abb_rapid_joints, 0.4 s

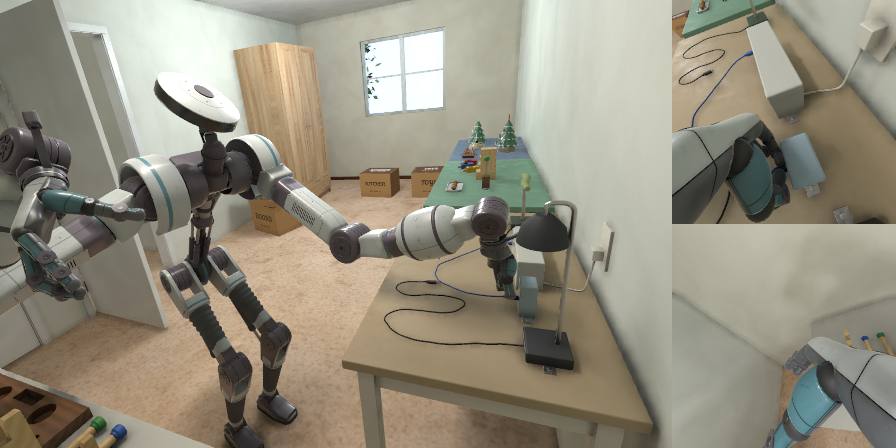R joints 26 72 48 136 -110 96 -48, 550 -473 429, 75 46 -47, 28 -87 -41, 119, tips 21 -14 152, 30 130 154, 6 130 155. L joints 87 -1 6 57 -20 -107 107, 970 266 36, 32 -33 -89, 32 -85 42, 0, tips 21 -47 132, 27 -71 135, 9 -56 78. Torso joints 383. Base. Camera 1152 -624 609, -61 71 -35, 78 62 -11
T_ROB_R: MoveAbsJ [26.1,71.9,48.4,136.5,-110.4,96.3,-48.2], vmax, fine, tool0;
T_ROB_R: g_MoveTo 119.0;
T_ROB_R: Set_thumb [21.3,-13.6,151.9];
T_ROB_R: Set_index [29.9,129.6,153.6];
T_ROB_R: Set_middle [5.7,130.2,154.5];
T_ROB_L: MoveAbsJ [86.8,-1.3,5.5,56.7,-20.5,-106.9,107.1], vmax, fine, tool0;
T_ROB_L: g_MoveTo 0.0;
T_ROB_L: Set_thumb [20.5,-47.2,131.6];
T_ROB_L: Set_index [27.3,-71.4,135.1];
T_ROB_L: Set_middle [8.9,-56.5,77.9];
Set_torso [383.1];
Set_base [0.0,0.0,0.0];

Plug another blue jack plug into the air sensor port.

T_ROB_L: MoveAbsJ [86.4,-1.3,5.4,57.6,-20.5,-107.4,106.6], vmax, fine, tool0;
T_ROB_L: g_MoveTo 0.2;
T_ROB_L: Set_thumb [27.9,-64.5,121.3];
T_ROB_L: Set_index [31.1,-52.0,122.9];
T_ROB_L: Set_middle [8.9,-56.4,78.0];
Set_base [0.1,0.0,0.0];
